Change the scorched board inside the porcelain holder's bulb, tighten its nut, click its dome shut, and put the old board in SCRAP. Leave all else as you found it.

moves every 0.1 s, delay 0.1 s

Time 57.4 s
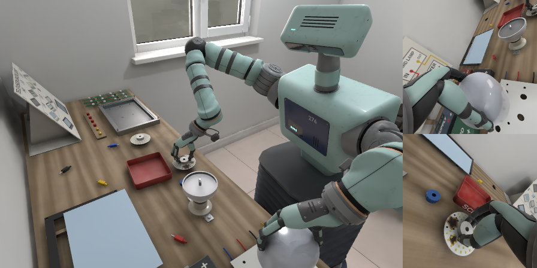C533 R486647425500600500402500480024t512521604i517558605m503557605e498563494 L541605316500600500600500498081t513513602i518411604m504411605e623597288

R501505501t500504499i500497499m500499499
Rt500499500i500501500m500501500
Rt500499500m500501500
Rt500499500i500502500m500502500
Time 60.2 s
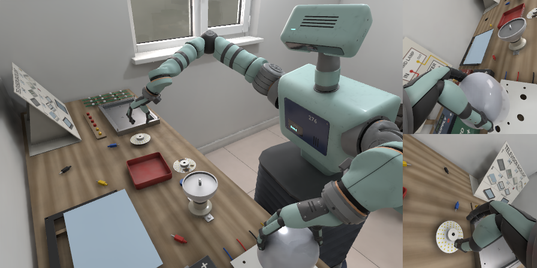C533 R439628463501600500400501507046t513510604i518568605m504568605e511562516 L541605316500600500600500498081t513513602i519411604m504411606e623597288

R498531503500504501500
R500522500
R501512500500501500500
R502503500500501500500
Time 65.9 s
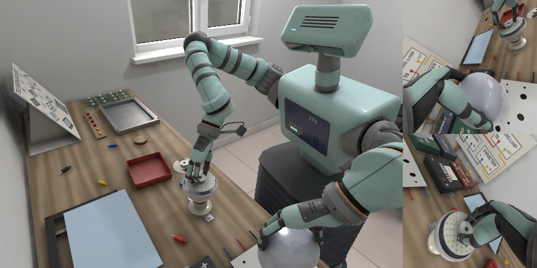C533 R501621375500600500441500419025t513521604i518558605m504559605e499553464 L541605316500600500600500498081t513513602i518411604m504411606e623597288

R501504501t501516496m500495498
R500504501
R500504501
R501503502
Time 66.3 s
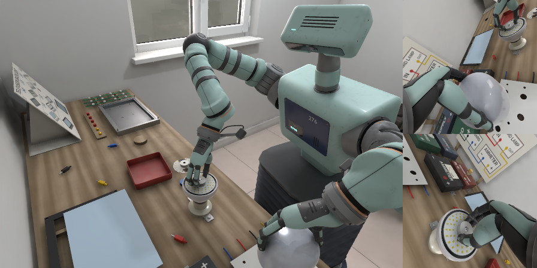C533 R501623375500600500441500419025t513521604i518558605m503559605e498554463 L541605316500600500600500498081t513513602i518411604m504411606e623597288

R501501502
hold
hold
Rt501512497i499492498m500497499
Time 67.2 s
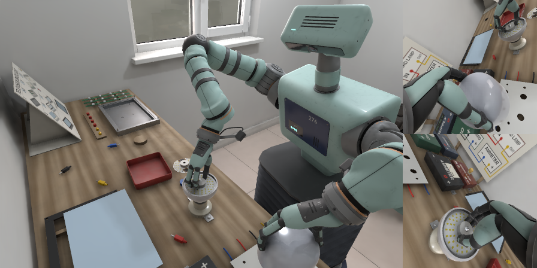C533 R501625375500600500441500419028t513519604i518560605m503560605e498555463 L541605316500600500600500498081t513513602i518411604m504411606e623597288

R501491501500501500500t500494500i500505500m500506500
R500484503t500492500i500508500m500508500
R497477510500502500500t500493500m500506500
R492474518500503500500i500504500e506485520
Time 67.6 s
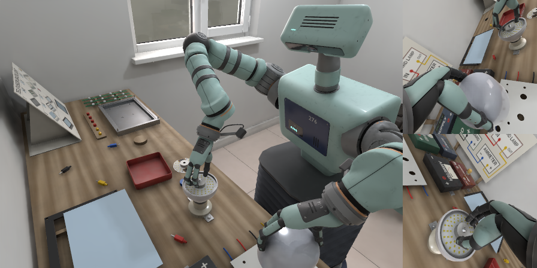C533 R501621375500600500440500420038t513514604i518565605m503566605e499553464 L541605316500600500600500498081t513513602i518411604m504411606e623597288

R485482530500503500500
R479493540500502500500
R477502544500503500500
R479508541500503500500
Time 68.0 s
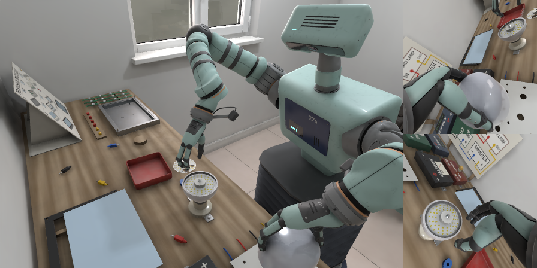C533 R494614387500600500437500422046t512510604i518568605m503569605e501550478 L541605316500600500600500498081t513513602i518411604m504411606e623597288

R485519530500503500500
R492530518501503500500
R497536508501503500500
R499538502500503500500
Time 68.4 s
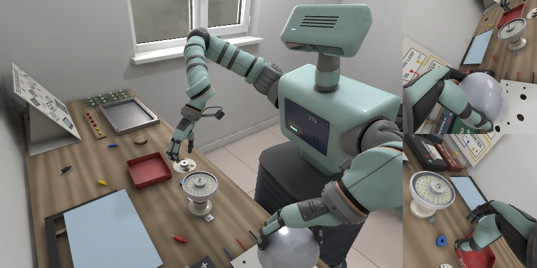C533 R487623401500600500434500425046t512510604i518569605m503569605e500555490 L541605316500600500600500498081t513513602i518411604m504411606e623597288

R501537500500503501500
R501535501500502501500
R501527501500502500500
R501517501
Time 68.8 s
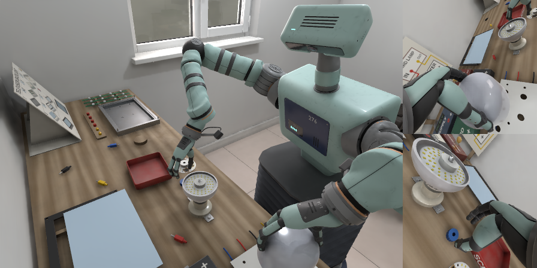C533 R487640401500600500431500428046t512510604i518569605m503569605e496564486 L541605316500600500600500498081t513513602i518411604m504411606e623597288

R501507501
R501501501
hold
hold
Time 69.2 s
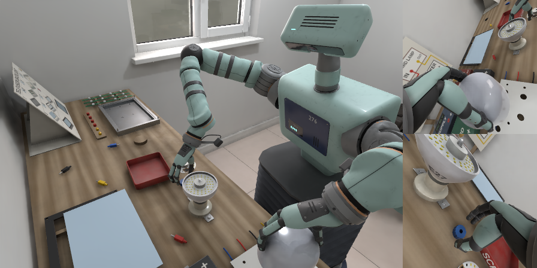C533 R487645401500600500430500429046t512510604i518569605m503569605e494568484 L541605316500600500600500498081t513513602i518411604m504411606e623597288

R501503501t500502500i500499500m500499500
R501508501t500506500i500497500
R500510501t500503500i500498500m500498500 Lt500480503
R500509501t500507500i500493500m500493500
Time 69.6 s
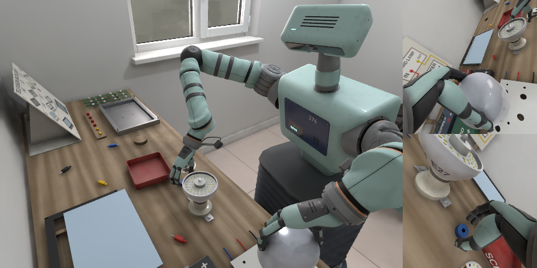C533 R487648401500600500430500429042t513513604i518567605m503568605e494569484 L541605316500600500600500498081t513513602i518411604m504411606e623597288

R501505501t500511500i500489500m500488500
Rt500511500i500488500m500488500
Rt500501500i500498500m501500500
Rt501506498i500495498m500499499
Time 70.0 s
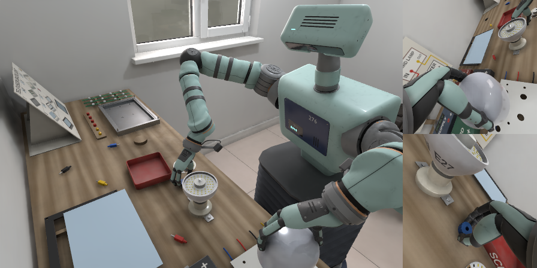C533 R487650401500600500430500429023t513522605i518558606m503557605e493571483 L541605316500600500600500498081t514513602i518411604m504411606e623597288

Rt501512496i500492497m500498499
Rt501514496i499490497m500495499
R501497501
R501491501500497500500i499489497e502491500
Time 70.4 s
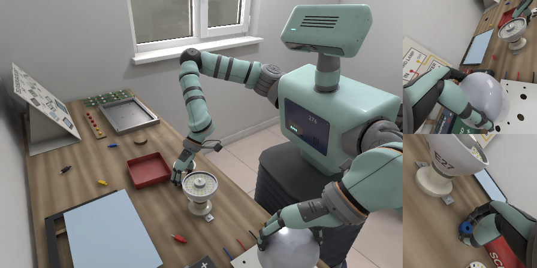C533 R487650401500600500430500429021t512524604i518557605m503557604e493571483 L541605316500600500600500498081t514513602i518411604m504411606e623597288

R500482501500494500500e504486505
R500468501500492500500t502512497e507480510
R501456501500489500500
R501449501500488500500
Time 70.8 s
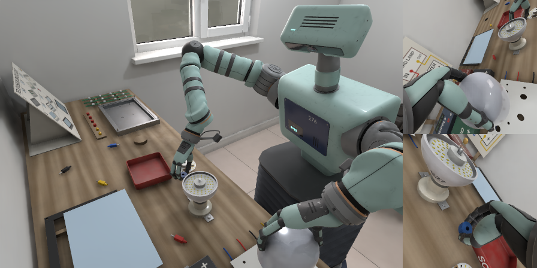C533 R487640401500600500437500422020t512523604i518557605m503556604e495565486 L541605316500600500600500498081t514513602i518411604m504411606e623597288

R502446499499487500500
R507451489500486500500
R514461476500485500500
R520477463500485500500
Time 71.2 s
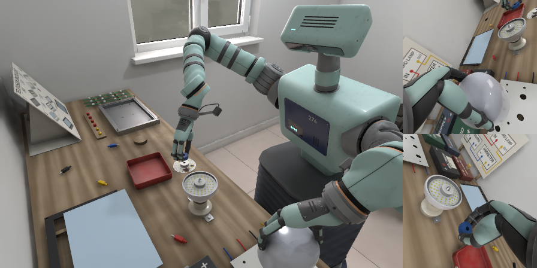C533 R489618398499600500455500411020t512523604i518557605m503556604e501553490 L541605316500600500600500498081t514513602i518411604m504411606e623597288

R524492456500487499500
R523501458500488499500
R520505466499488500500e496504464
R513508481499489500500e496508477
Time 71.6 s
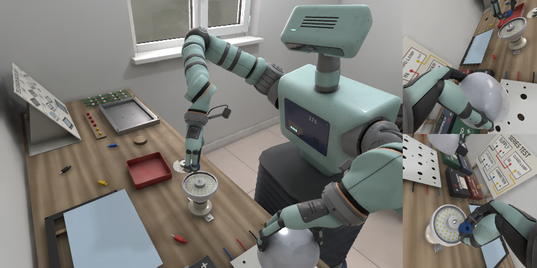C533 R498616379500600501474501403020t512523604i518557605m503556604e499552475 L541605315500600500600500498081t514513602i518411604m504411606e623597288

R506510494499492500500e495511490
R502507500
Lt498480503
hold
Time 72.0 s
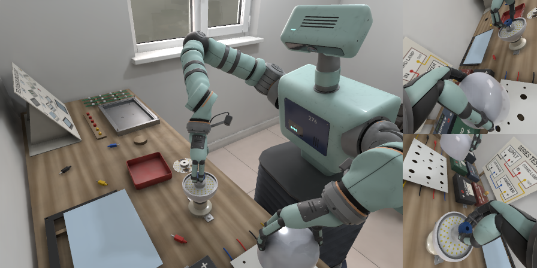C533 R501619375500600500484500401020t512523604i518557605m503556604e498554469 L541605316500600500600500498081t514513602i518411604m504411606e623597288

hold
hold
R500500502
R500502502
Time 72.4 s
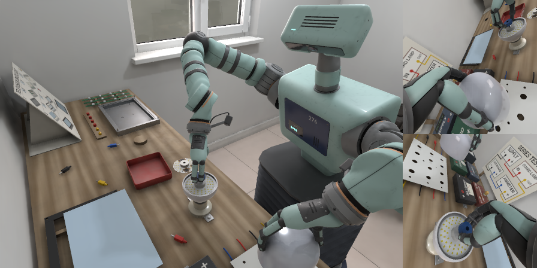C533 R501619375500600500484500401020t512523604i518557605m503556604e498554469 L541605316500600500600500498081t514513602i518411604m504411606e623597288

R501503502
R501503502
R501502501
hold
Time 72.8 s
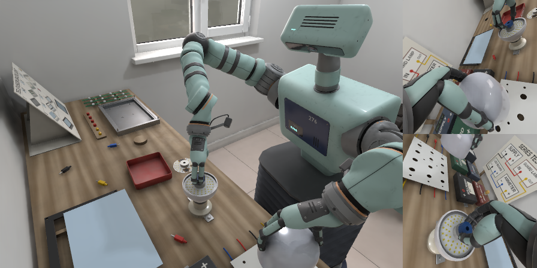C533 R501621375500600500483500401020t512523604i518557605m503556604e498555469 L541605316500600500600500498081t514513602i518411604m504411606e623597288

hold
R500499501500512500500t502515495i500489497m500496498
R500498501500525500500t503523492i500484495m500493497
R501498501500537500500t503524491i499483495
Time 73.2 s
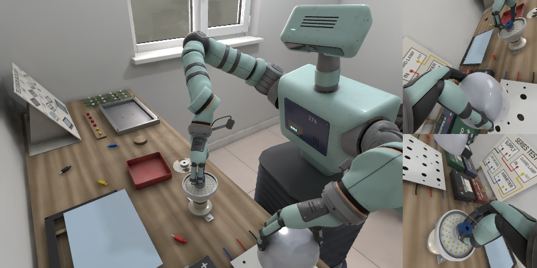C533 R501621375500600500471500404020t512524604i518556605m503556604e498554468 L541605316500600500600500498081t514513602i518411604m504411606e623597288

R500498500500547500500t503524491m500493498
R500498500500551500500
R500498501500551501500
R500498501500551501500
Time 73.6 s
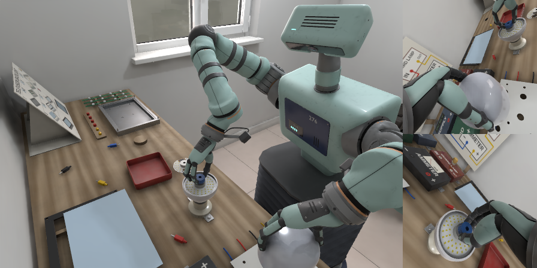C533 R501621375501600500416501446019t512523604i518556605m503555604e503547457 L541605316500600500600500498081t514513602i518411604m504411606e623597288

R500498501500552500500
R500499502501552500500t504526490i499483494
R500499502501552500500
R500499502500552500500
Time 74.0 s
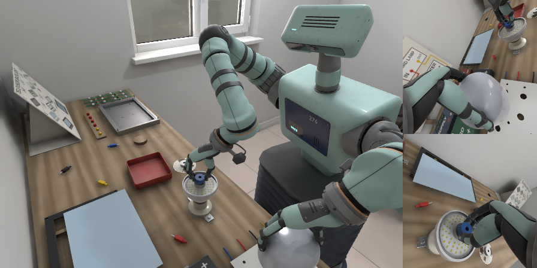C533 R500621375500600500402500522019t512523604i517555605m503554604e512544439 L541605315500600500600500498081t514513602i518411604m504411606e623596288

R500498502500551500500
R500499503500551500500 Lt497480503m502514501
R501499503500551500500
R501499502500551500500
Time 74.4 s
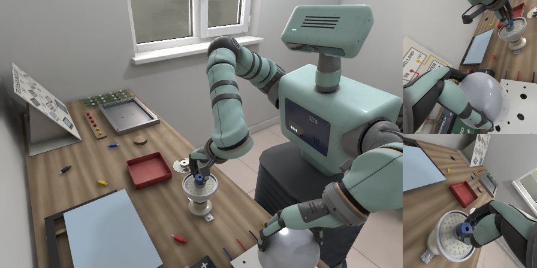C533 R500621375500600500447500585019t512523604i517555605m503554604e518549426 L541605315500600500600500498081t513513602i518411604m504411606e623596288

R501499502500551500500
R501499503500550499500
R501499502499549499500t503520493i500487496m501495498
R501499502500541500500t501507498i500496499m500498499
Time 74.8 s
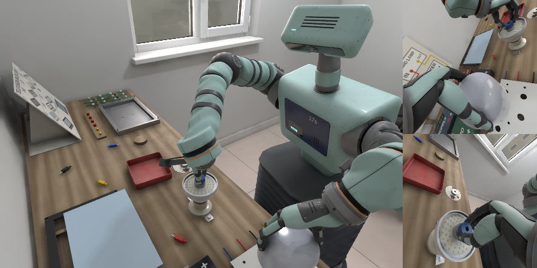C533 R500621375500600500523500597019t512523604i517555605m503555604e519559419 L541605316500600500600500498081t513513602i518411604m504411606e623596288

R501499503500528500500t500499500i499500500m500501500
R502499502500504500500t500499500i499501500
R502499502500480500500t500498500i500502500m500502500
R502499502499463500500t500498500i500502500m500502500
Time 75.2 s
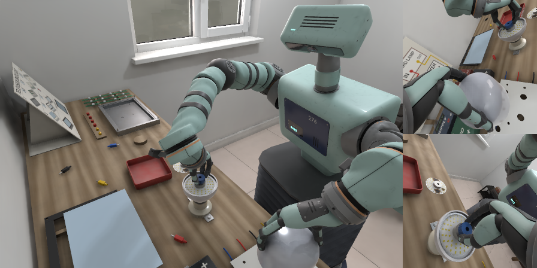C533 R500621375500600500546500589023t511521604i517557606m503556604e516563420 L541605316500600500600500498081t513513602i518411604m504411606e623596288

R502498502499453500500t500495500i500505500m500505500
R501498502500450500500t501496500i500504500e504484504
R500498502500450500500i501502500m501503501
R500499502500449500500t501499500
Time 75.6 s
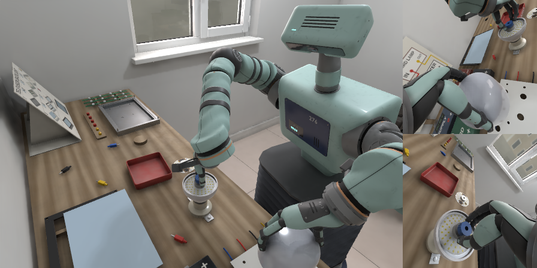C533 R500621375500600500477500597032t512517604i517562606m503561604e519556420 L541605316500600500600500498081t513513602i518411604m504411606e623596288

R500498502500449501500
R501498502500450500500
R501498502500450500500
R501498501499450500500
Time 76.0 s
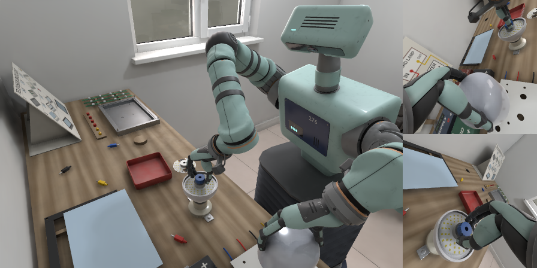C533 R500621375500600501414500552032t512516604i518562606m504561605e517547429 L541605316500600500600500498081t513513602i518411604m504411606e623596288

R500498501499450500500 Lt499480503
R500499502500450500500e478502538
R501499501500450499500
R500499501500450499500
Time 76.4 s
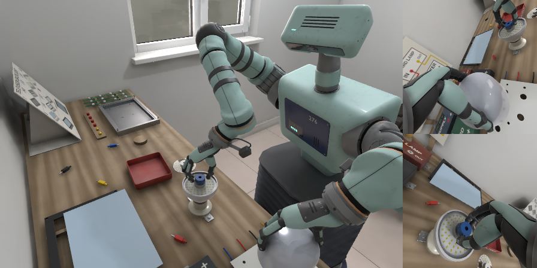C533 R500621375500600501403500476032t512516604i518562606m504561605e509544444 L541605316500600500600500498081t513513602i518411604m504411606e623597288

R500498501500449499500t500503500i500496500m500497500
R500499501500450499500t500505500i500494500m500495500
R499499501499452499500i500494500m500495500
R499498501499459499500t500504500i500494500m500495500
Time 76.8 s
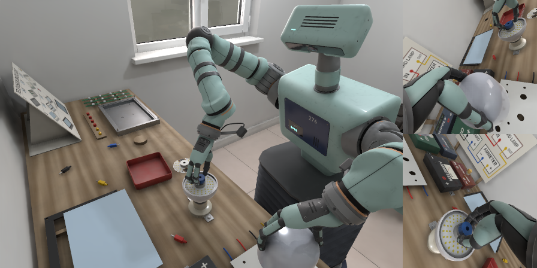C533 R501621375500600501448501414026t512519604i518558606m504558605e501549462 L541605316500600500600500498081t513513602i518411604m504411606e623597288

R499498501499472499500t500504500i500499499m500496500
R499499501499497499500t500501500m500499500
R500499502500521500500t501509498i500491498m500497499
R501499502500538500500t501519494i499485496m500495497
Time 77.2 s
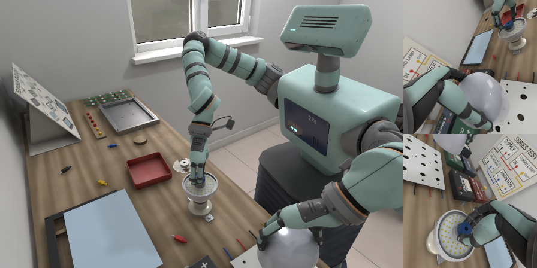C533 R500621375500600500470500405022t513521605i518557605m504555606e498553468 L541605316500600500600500498081t513513602i518411604m504411606e623597288

R501499501500549500500t503526490i499479493m500491496
R500499501500554500500 Lt500480503m501514501
R500499502500555500500i498480493m500491497
R500499502500555501500
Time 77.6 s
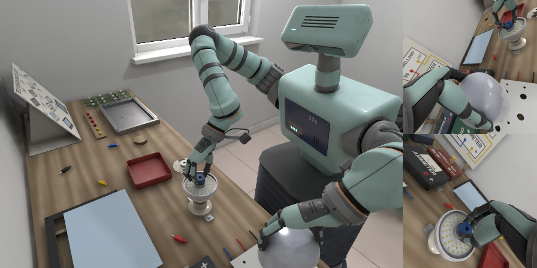C533 R500621375501600500414501449018t512523604i520555605m503554605e504546456 L541605316500600500600500498081t513513602i518411604m504411606e623597288

R500499502500555501500t504525490
R501499502500554500500m501493497
R501499502501553500500
R501499502501553500500t503524491i500482493
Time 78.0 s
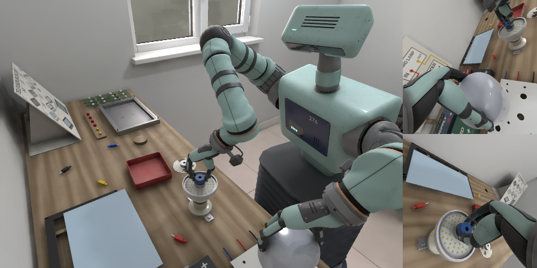C533 R500621375501600500405501530018t512523604i517555606m503553605e512544438 L541605315500600500600500498081t514513602i518411604m504411606e623596288

R501499502500554501500t503523492m501494498
R501499502500553501500t502522492i499483494
R501499502500553500500i498484494
R501499502500553500500t503521493i498485495
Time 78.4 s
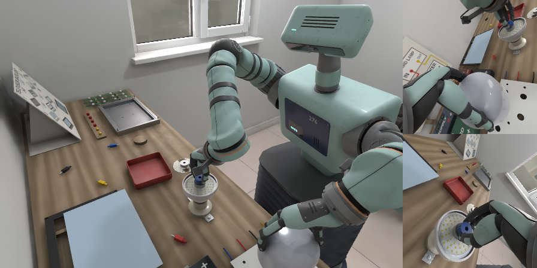C533 R500621375500600500459500591019t512523604i519554606m504554605e519551424 L541605316500600500600500498081t514513602i518411604m504411606e623596288

R501499502500553500500i498485495
R501499502500553500500t504520493m500494497
R501499502499551500500t503515495i498489496m500496498
R501499502499542500500t501505499i500496499m500498499
